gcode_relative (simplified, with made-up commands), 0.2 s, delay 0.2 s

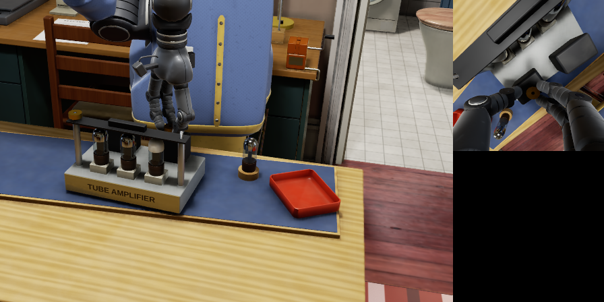R 576 -47 141, 0 1 -100, -84 -54 0, 26, tips 0 -24 176, 15 25 178, -15 25 178. Camera 1725 33 725, -87 3 -49, 1 100 5

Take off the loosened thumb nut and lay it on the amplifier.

G91 G1 X0.4 Y-2.4 Z19.1 A-0.4 B-0.2 C-7.1 S37.9
M100 (index) 0.0 1.0 0.0
M100 (middle) 0.0 2.6 0.8
